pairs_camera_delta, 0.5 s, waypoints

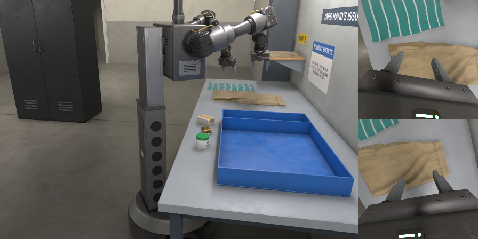R 524 -326 1850, 20 77 60, 94 2 -33, 70. L 356 -337 2033, 30 68 68, 81 20 -56, 70. Base. Camera 1359, 0 -94 -34

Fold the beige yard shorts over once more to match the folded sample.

R: position x=-13 y=-10 z=+27 rotation rx=+0.1 ry=-2.5 rz=-1.0 | L: position x=-22 y=-7 z=+19 rotation rx=-0.2 ry=-2.6 rz=-0.9 | base forward=+0 left=+0 turn_left=-2.1
